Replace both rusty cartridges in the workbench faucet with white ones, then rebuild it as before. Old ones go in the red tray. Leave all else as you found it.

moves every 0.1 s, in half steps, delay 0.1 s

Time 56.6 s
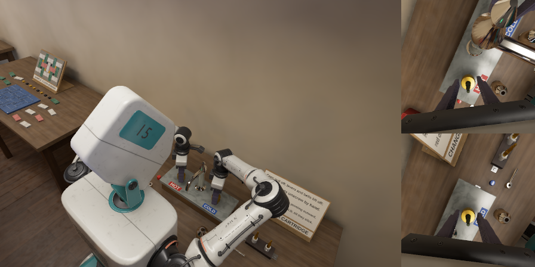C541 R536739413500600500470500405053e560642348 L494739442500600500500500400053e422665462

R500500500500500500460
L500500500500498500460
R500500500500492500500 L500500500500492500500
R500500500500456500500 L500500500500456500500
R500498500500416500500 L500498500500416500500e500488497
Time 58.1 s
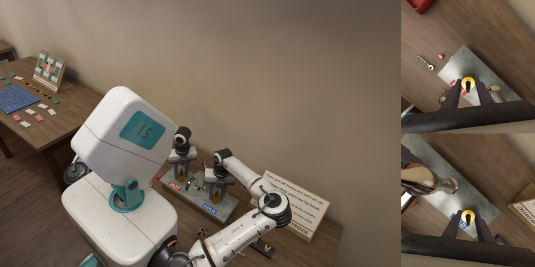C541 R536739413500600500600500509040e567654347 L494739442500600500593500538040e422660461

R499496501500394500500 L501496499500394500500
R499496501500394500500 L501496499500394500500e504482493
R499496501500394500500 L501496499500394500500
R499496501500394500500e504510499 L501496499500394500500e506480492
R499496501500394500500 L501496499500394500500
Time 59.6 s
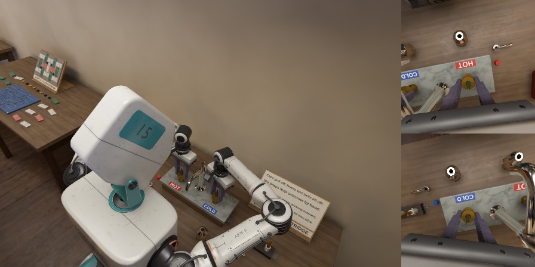C541 R536737413500600500442500581040e570662346 L494737442500600500420500561040e424649457

R500446500e494470494 L500446500e490474490
R500424500e490460493 L499424499e486466486
R500418497500502500500e490462493 L497418497500504500500e486468486
R500432483500512500500 L487432493500516500500e480476491
R500456463500524500500 L475454486500528500500e472486497
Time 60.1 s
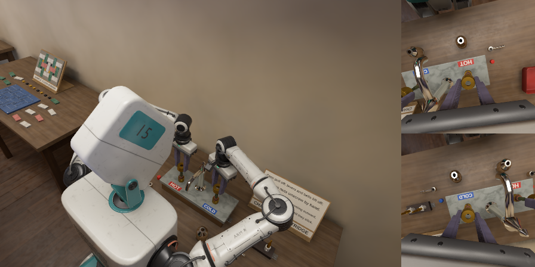C541 R536720413500600501443499582040e568654345 L494720442500600500422500563040e421643455

R500476446500530500500 L458476477500534500500e462494501
R502486436497530500500 L448488470499536501500e456498504
R500494429497530500500 L442494467499536501500
R500498424500530500500 L438498466499536501500
R502500422500528500500 L437500464499536501500
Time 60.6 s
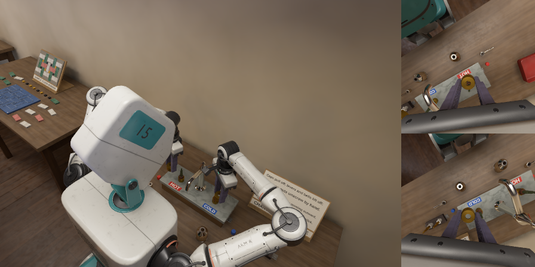C541 R536715396500600501469499595040e571650332 L481715434500600500447500585040e410641455

R500500424499528501500 L439500464501536501500
R500506429499530501500 L442504467501536501500
R500512438497530500500 L448512470499534501500e460510500
R500522449497528500500e503508455 L456522476499534501500e470512501
R500534458499528501500e503512460 L466534483499536501500e480518506
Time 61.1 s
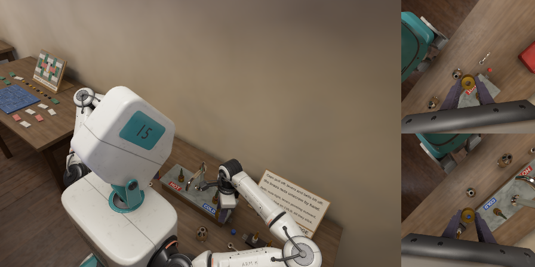C541 R536717377500600500496500600040e575652314 L465717425500600500479500598040e397644456

R502544467500530500500 L479546487499536501500
R502556479500530500500 L487556493499534501500
R500566489500528500500 L494564497500536500500
R499572496500528500500 L499570499500536500500
R500574500500530500500 L500572500500534500500
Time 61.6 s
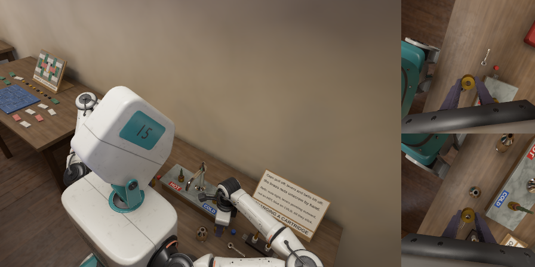C541 R536732370500600500524500597040e577658307 L460732423499600500514500599040e395652459

R500574500500530500500e506522514 L500570500500536500500e515530513
R500574500500528500500e504522516 L500570500501536499500e517528511
R500574500500528500500e506526517 L500570500501534499500e517532511
R500566500500526500500 L500566500500532500500e517536511
R500552500501520499500 L501558501500528500500e517530509
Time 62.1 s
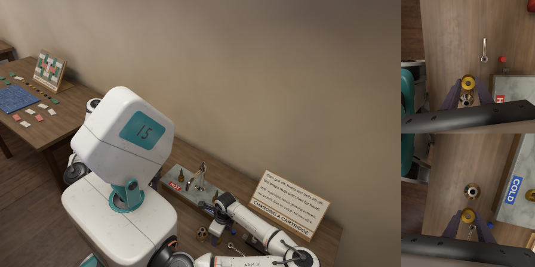C541 R536754370500600499551500586040e578665311 L460752423499600500546500589040e401661462

R500538500503512500500 L500544500499518499500e510522504
R500528500 L500532500500508500500
R500514500500500500500 L500516500501504499500
L500504500
hold
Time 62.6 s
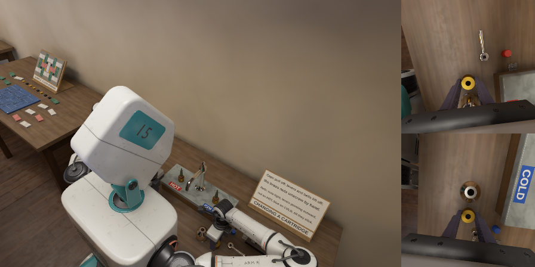C541 R536761370500600500557500582040e579669314 L460761423500600501557500582040e404667464

hold
R500502500500500500518 L500502500500500500518
hold
hold
hold
hold
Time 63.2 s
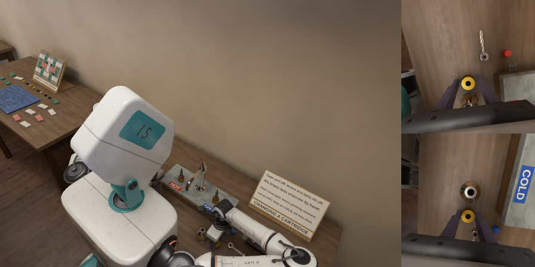C541 R536762370500600500557500582055e579669314 L460762423500600501557500582058e404667464

hold
R500490500 L500484500
R500476500 L500458500
R500460500 L500430500
R500444500 L500406500
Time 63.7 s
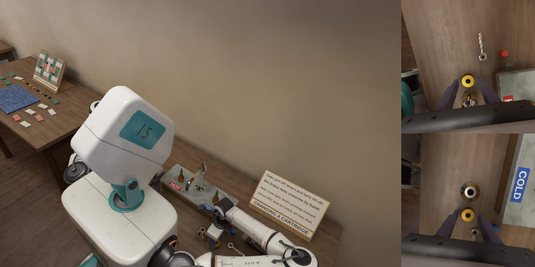C541 R536759370500600500557500582058e579668313 L460757423500600501557500582058e402665463

R501434501 L500396500e473446481
R504428501 L500394500
R514432500 L508394500
R528438503 L521396502499498501500
R547452505499500501470e494484475 L542404503499498501470e528452483
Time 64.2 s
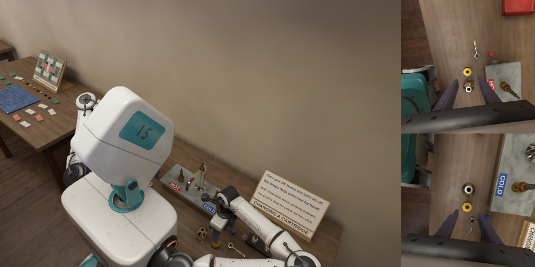C541 R539740371500600501557499582058e578662308 L462727423501600501557499582058e396652459

R559468506 L566418505
R568482506 L585436506
R573492509 L595452508
R573498509 L600462505
R574500506 L603468499e592478474
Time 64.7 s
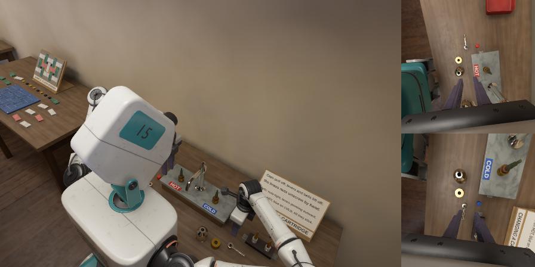C541 R554733372499600500557500582037e577662301 L480708424499600500556501583030e411642455

R574502506 L603474488e594480467
R572502508 L602480472e595488462
R565504506 L599492461e595496457
R555508505 L596504455e594502452
R538514504 L595522460e589514454
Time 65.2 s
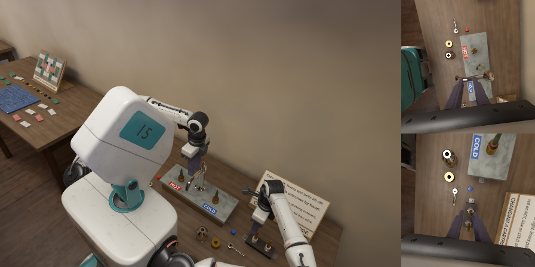C541 R575734374499600500557501582028e577664299 L510702418499600500556501583028e438638445

R517520503 L595540474e584528457
R501518501 L588556489e575538462
L579566500e564544468
L558564505
R500500500 L530554504
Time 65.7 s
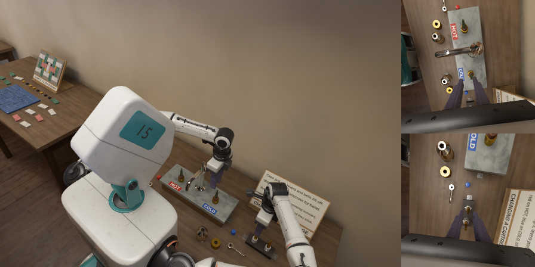C541 R579737375500600500557500582028e577665300 L534715413499600500556501583028e461646433

L511536503
hold
hold
L499500501
hold
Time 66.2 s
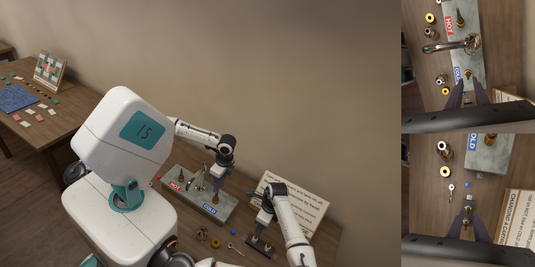C541 R579737375500600500557500582028e577665300 L536721413500600500556500583028e464651433

hold
hold
R500518500 L500520500
R500538500 L499538501500502500500
R501544501 L500544503
R500538500 L501538501
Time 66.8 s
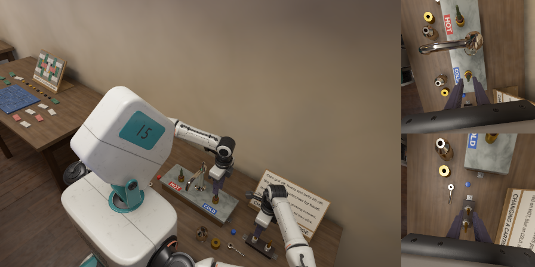C541 R579741375500600500557500582028e578667300 L536725413500600500557500582028e464653434

R500522500 L500522500
L499508499
hold
R500500500501500499472 L500500500500500500472
hold
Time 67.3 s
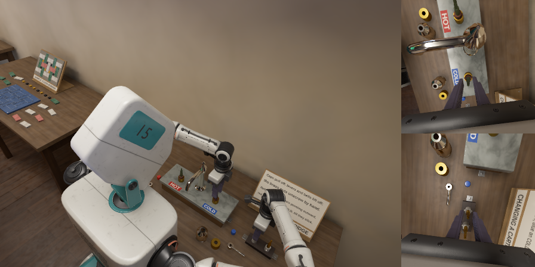C541 R579747375500600500557500582028e578668300 L536731413500600500557500582028e464655435

R500500500500500500500
hold
hold
hold
hold
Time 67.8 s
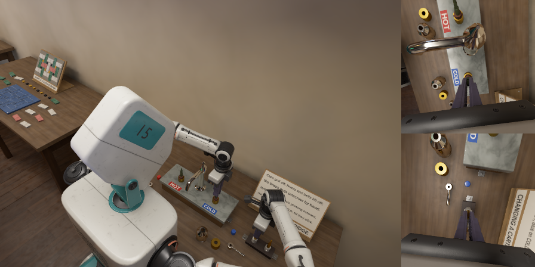C541 R579747375500600500557500582007e578668300 L536731413500600500557500582007e464655435

hold
R500484500 L500488500e500488494
R500466500 L500474500
R500450500 L500464500
R499438501e496476501 L499456501
R497430503e494470503 L489436500
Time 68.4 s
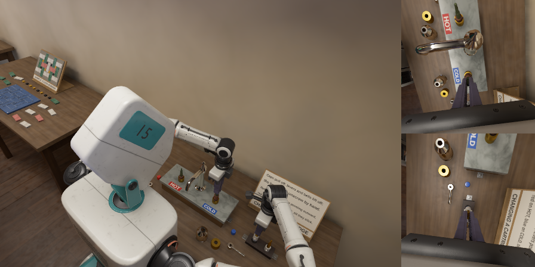C541 R579740375500600501557499582007e578667299 L536726413500600500557500582007e464653434

R493430504 L475418497
R484432513 L462408496
R473440524 L453408498e459446504
R462454535 L443414502
R454468542 L435420505
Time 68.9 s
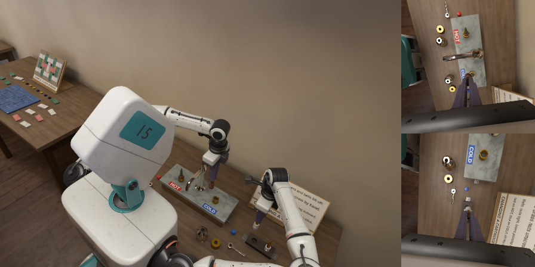C541 R574720379500600500557500582007e576659303 L527702413501600500557499582007e456641434

R450482546 L426432519
R446492548 L419448532e426474531
R445498549 L415470545e419486538
R446498548 L412488556e416500543
R447500549 L416500563e416510543
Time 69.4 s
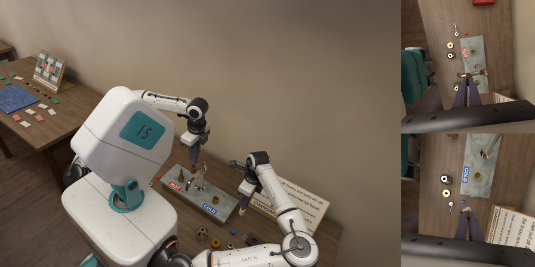C541 R561717390501600500557500582007e575653317 L507688420501600500557499582007e436633442

R447500549 L420508567e419516538
R446500551 L425514572e423524533
R445502549 L427518575e425528529
R446504548 L433522577e429530525
R449506545 L436524580e435532519
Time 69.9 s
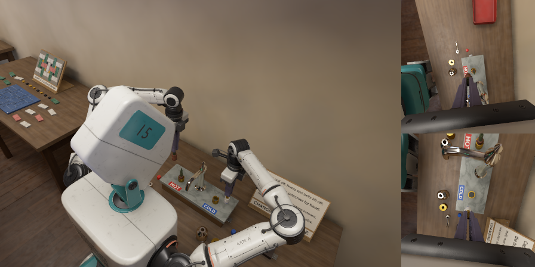C541 R545717405500600500557500582007e571650333 L484691441501600500557500582007e413638453

R457510539 L439526580e439534515
R467516530 L440526582e442534512
R483520517 L440524582e446532508
R496522504 L440526582e448532504
L440526582e452532503
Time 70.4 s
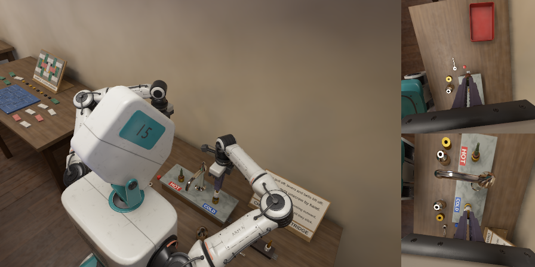C541 R536721413500600500557500582007e566649345 L466698464500600499557500582007e395648457

R501504499 L440526582e459528501
L439526580
L439526580
L440526582
L440526582
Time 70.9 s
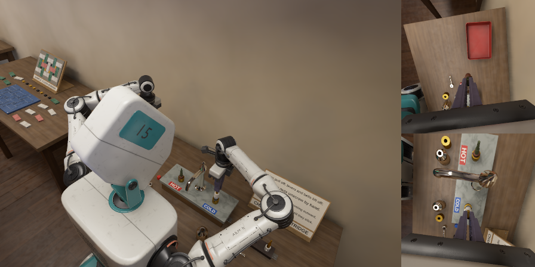C541 R536722413500600500557500582007e566650344 L449705486500600499557500582007e384657457

L440526582e483514497
L440526582e490508499
L442526580
L443534579
L447548572
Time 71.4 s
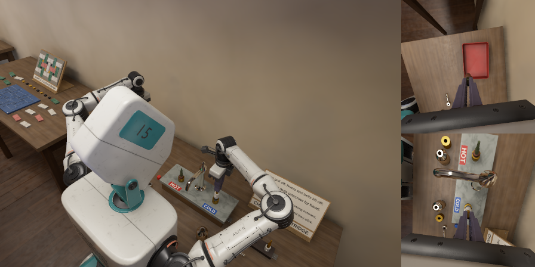C541 R536722413500600500557500582007e566650344 L434712506500600499557501582007e380661457

L456564561
L471578542
L484584527
L494568511e497518503
L500546503e497508500
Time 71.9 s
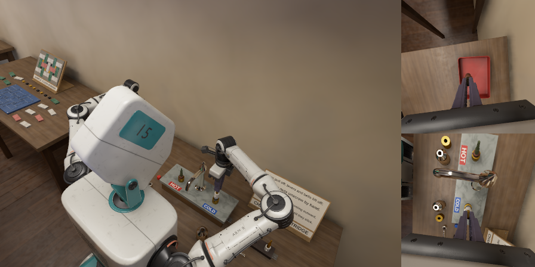C541 R536722413500600500557500582007e566650344 L423733521500600500557501582007e381668459

L501522499
hold
hold
hold
L500500500
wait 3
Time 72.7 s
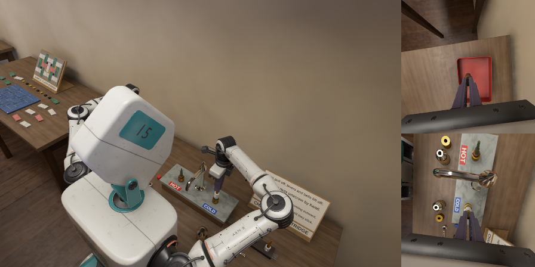C541 R536722413500600500557500582007e566650344 L423737521500600500557500582007e381670459

R500510500 L500516500
R500522500 L500532500
R500528500 L500536500
R500526500 L500534500
R500524500 L500528500
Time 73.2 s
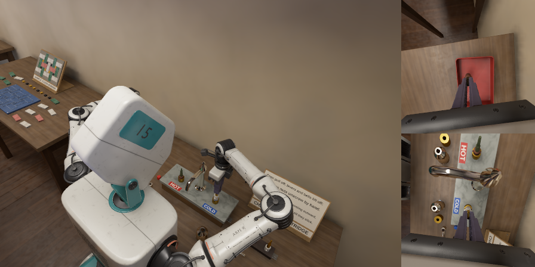C541 R536726413500600500557500582007e567652345 L423743521500600500557500582007e381672459

R500522500 L500520500
R500514500 L500510500
hold
hold
R500502500500500500521 L500502500500500500521
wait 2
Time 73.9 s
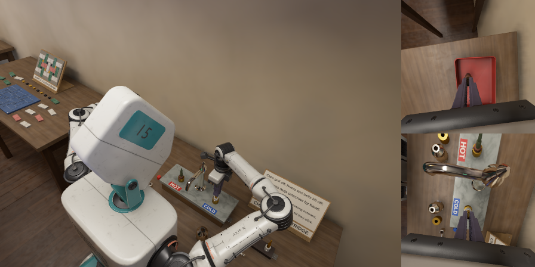C541 R536731413500600500557500582007e567654346 L423747521500600500557500582007e380673460

hold
R500500500
hold
R500492500e496488499 L500484500
R500480500 L500456500
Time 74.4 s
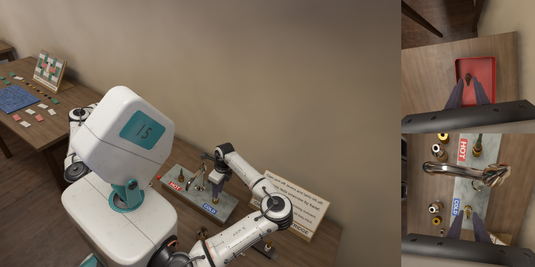C541 R536731413500600500557500582028e567654345 L423748521500600500557500582028e380673460

R500466500 L500426500
R500458500 L501404499e506462497
R511454492 L513396487
R526452478 L528402469
R544460462 L546426449
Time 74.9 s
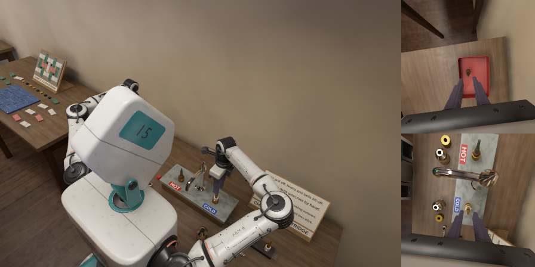C541 R537722413500600500557500582028e566650343 L424727520500600500557499582028e381666459

R560476449 L561456431
R567490442 L571480421
R568498441 L574494418e510488501
R568500441 L573500417e513486501
R568500441 L573502417e521488504
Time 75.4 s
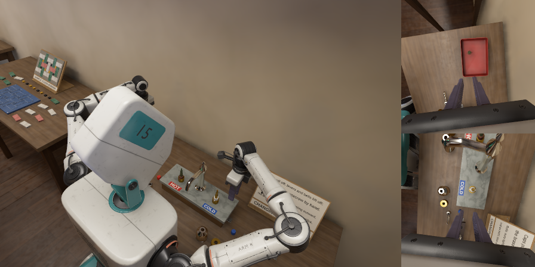C541 R553715399500600501557499582028e573651326 L441715501500600501557499582028e381662458

R568500441 L575502417e530488507
R570500442 L575500417e535486507
R568500444 L573500417e544484507
R568500441 L573500417e549484507
R568506441 L574500418e557482506
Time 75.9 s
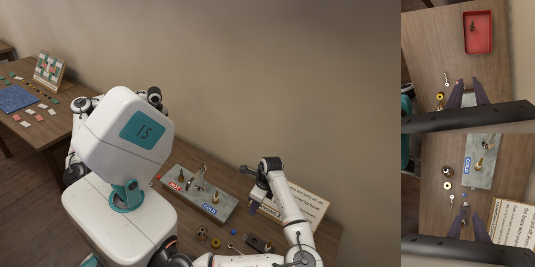C541 R572715383500600501557499582028e576656308 L462716478500600501557500582028e390658459

R565516444 L575502417e562480503
R560532449 L575500417e568480500
R548552458 L574500418e572480496
R536566471 L570504420
R518570485 L570508423
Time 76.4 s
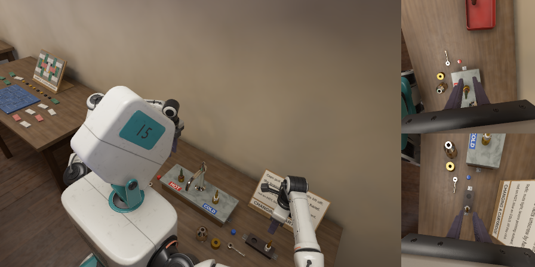C541 R587721369500600501557500582028e576663294 L480716458500600501557500582028e408652460

R506562494 L556518440
R501546499 L530530468
R499526501 L510528490
R499510501 L501514499
hold
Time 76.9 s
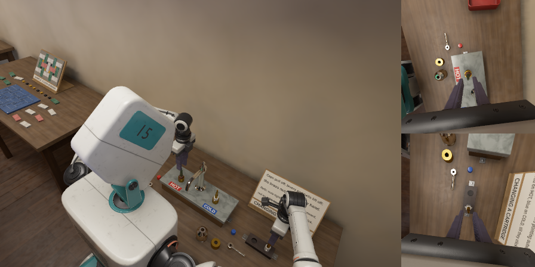C541 R591737366500600500557500582028e576668292 L494720442500600500557500582028e421652459

hold
hold
hold
R501518501e500496503 L500518500
R501538501 L500538500e503510503
R501542501 L499544501e501512504
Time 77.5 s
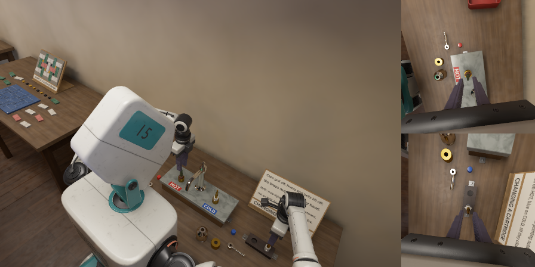C541 R591739366500600500557500582028e576668292 L494723442500600500557500582028e421653459

R500538500 L500536500
R497522500 L500522500
hold
R500500500
R503500500500500500472 L500500500500500500472
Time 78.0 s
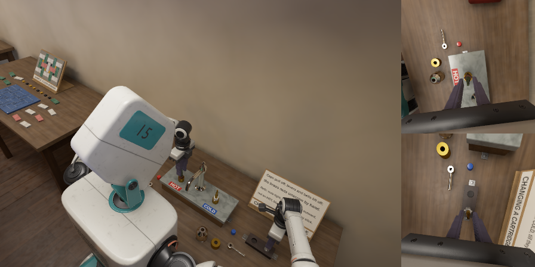C541 R591747366500600500557500582028e577670293 L494731442500600500557500582028e422656460

hold
hold
hold
hold
hold
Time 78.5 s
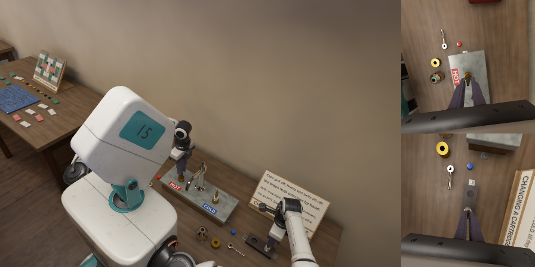C541 R591747366500600500557500582007e577670293 L494731442500600500557500582007e422656460

hold
hold
R500472500 L500486500
R499442501 L500474500
R496416501 L500464500
R493402504 L497460503
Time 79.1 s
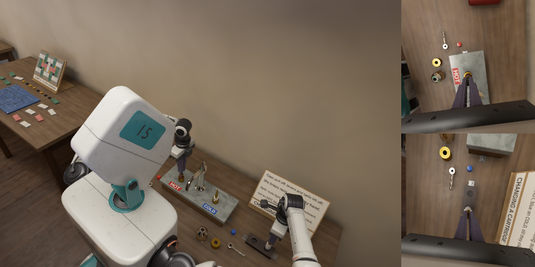C541 R591738366500600500557500582007e576668292 L494727442500600500557500582007e421655460

R480400511 L489458514
R463406522e497460525 L479460530
R445422535e498456535 L464472544e459492501
R430438543e497460542 L456484555e450498504
R422452549e495462549 L454492559e452506505
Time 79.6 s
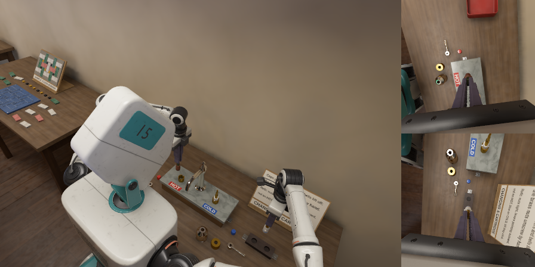C541 R581713372501600500557500582007e576659297 L488717450500600500557500582007e415652459

R416460552 L454498559e453508504
R415462553 L453500561
R415462553 L453500561
R416464552 L453500558
R416464552 L453500558
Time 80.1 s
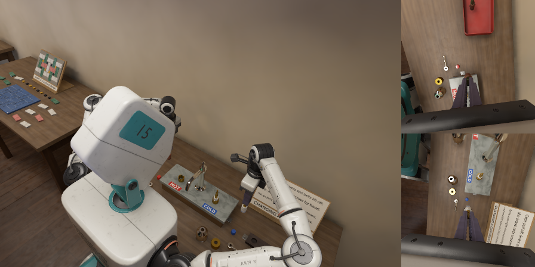C541 R558702387501600500557500582007e573649313 L475717466500600500557500582007e402655461

R416462552e470458566 L454500559
R415462553e464456566 L454500559
R415464553e460462568 L454500559
R416468555e456468569 L454500559
R415472556e450472569 L454500559
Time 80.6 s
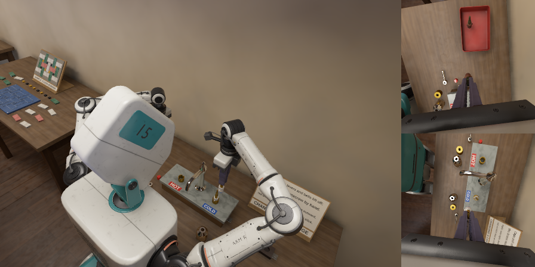C541 R534692401501600500557500582007e565637332 L462717483500600500557500582007e392658460

R413476555e446474568 L453500558
R413482557e442480569 L453500558
R415492559e439488569 L454500559
R418510562e439498569 L454502559
R423526565e440508568 L456506558
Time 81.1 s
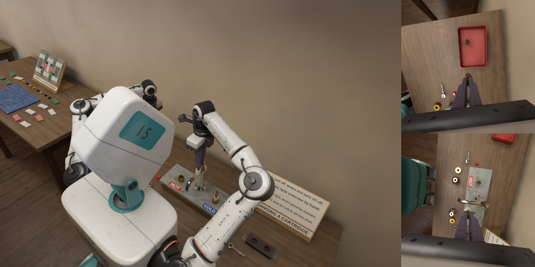C541 R510687417501600500557500582007e549631351 L449717499500600500557500582007e387661460

R437546565e449520565 L459518555
R453564563e459530558 L460532551
R470580561 L469550539
R481588555 L480560528
R488588548 L489558517
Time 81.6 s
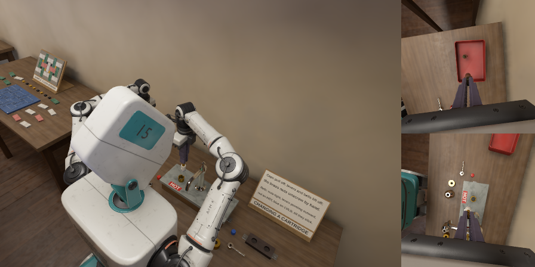C541 R497702433500600499557500582007e535638369 L440724511500600500557500582007e385664460

R490582541 L496550507
R493566524 L499538501e499508501
R499546510 L500526500e501500501
R500522503 L501512499e501500501
hold
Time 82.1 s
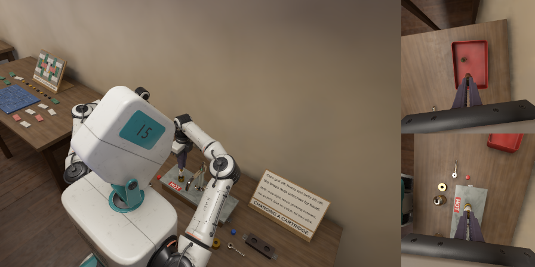C541 R494721442500600500557500582007e531649377 L438737514500600500557500582007e385668461

hold
hold
R501500499
hold
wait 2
R501510499 L500516500
